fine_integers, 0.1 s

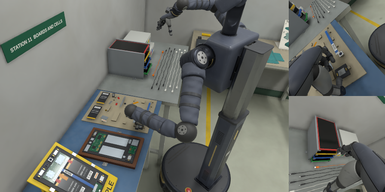R 504 -38 428, 0 0 -100, 100 0 0, 96, tips 15 -12 123, 21 106 124, 4 106 125, -13 107 122, -28 104 102. L 250 385 28, 1 -2 -100, -51 86 -2, 27, tips 16 -18 106, 16 -76 107, 6 -44 75, -10 -40 66, -21 -39 60. Base. Camera -428 1020 957, 57 -55 -61, -67 -74 5
50428,-3785,42839,22216,22212,-7,9600,1493,-1205,12306,2112,10565,12424,394,10632,12532,-1255,10668,12163,-2816,10435,10223,24962,38511,2783,-8296,30289,-286,2694,1636,-1784,10623,1618,-7605,10725,611,-4351,7459,-969,-4028,6626,-2067,-3897,5951,0,0,0

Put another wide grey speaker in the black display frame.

50436,-3770,42833,22216,22214,-4,9600,1492,-1200,12307,2112,10562,12425,393,10631,12533,-1256,10666,12164,-2816,10434,10224,24886,38465,1969,-8293,30292,-281,2697,1625,-1749,10604,1614,-7604,10719,612,-4352,7469,-985,-4054,6579,-2096,-3914,5971,0,0,0
